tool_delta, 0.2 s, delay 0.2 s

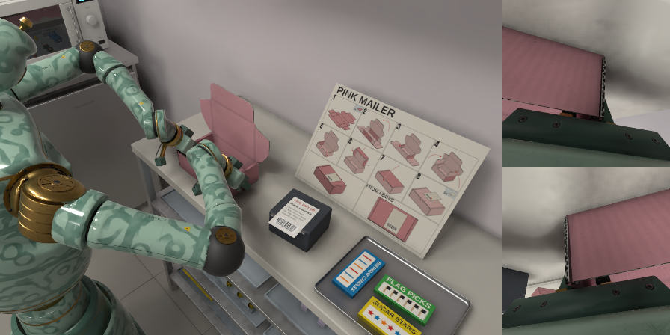R -27 751 819, 43 79 43, -69 -2 72, 24. L -177 751 967, 43 80 43, -71 0 71, 24. Base. Camera 775, 0 65 76, 100 0 0

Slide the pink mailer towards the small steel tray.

R486496449493506480508 L483502459506506521503 B500500500
